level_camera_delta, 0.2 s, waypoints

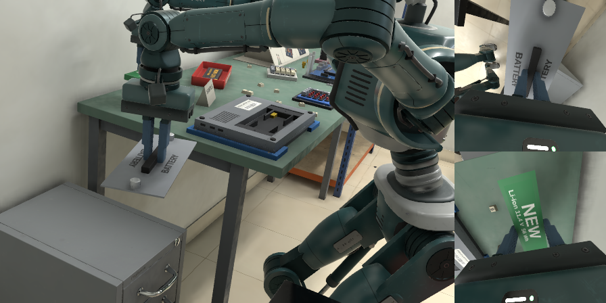R -169 369 1372, -1 100 0, -91 -1 42, 52. L -80 354 790, 1 100 0, -99 0 16, 13. Base. Camera 461, 5 39 92, 99 -12 0

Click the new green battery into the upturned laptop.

R506497496500500500490 L500500500500500500487
